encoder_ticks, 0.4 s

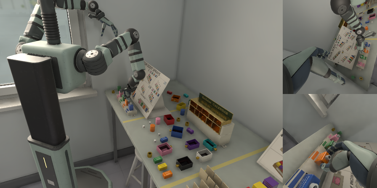R joints 112 11 -27 123 -57 21 -77, 384 -240 64, 0 -1 -100, 74 68 -1, 36, tips 12 13 105, 20 61 105, 6 62 106, -8 36 47. L joints 153 -6 18 74 -42 -48 -15, 491 -59 475, -1 0 -100, -30 95 0, 81, tips 13 10 103, 18 -89 104, 3 -89 105, -11 -90 102. Torso joints 812. Base. Camera -671 -727 708, 84 30 -46, 35 -94 2
3326,2178,1741,3447,1400,2288,1175,36,12,13,105,20,61,105,6,62,106,-8,36,47,3793,1983,2252,2890,1571,1503,1874,81,13,10,103,18,-89,104,3,-89,105,-11,-90,102,812,0,0,2048

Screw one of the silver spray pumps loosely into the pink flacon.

3403,2155,1705,3498,1395,2251,1185,48,13,9,105,20,68,105,6,70,105,-8,34,52,3792,1982,2251,2890,1571,1504,1873,81,13,10,103,18,-89,104,3,-89,105,-11,-90,102,813,0,0,2048
